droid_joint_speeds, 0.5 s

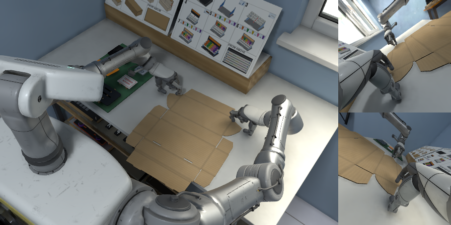R joints 50 24 -24 46 93 -72 -80, 742 -154 792, 4 31 -95, 14 94 31, 28, tips 15 21 122, 16 82 124, 6 47 80, -11 43 72. L joints 49 26 -25 48 94 -71 -78, 738 166 792, 4 -30 -95, -16 94 -31, 27, tips 15 -21 122, 17 -81 123, 7 -47 80, -11 -43 71. Torso joints 756. Base. Camera -95 -352 1854, 54 34 -77, 55 -84 1

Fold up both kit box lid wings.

[0.02, -0.02, -0.01, -0.05, -0.01, 0.00, -0.02, 0.72, 0.000, 0.000, 0.000, 0.000, 0.000, 0.000, 0.000, 0.000, 0.000, 0.000, 0.000, 0.000, 0.01, -0.01, 0.00, -0.04, 0.00, 0.00, -0.03, 0.73, 0.001, 0.002, 0.001, 0.000, 0.000, 0.000, 0.000, 0.000, 0.000, 0.000, 0.000, 0.000, 0.000, 0.000, 0.000, 0.000]
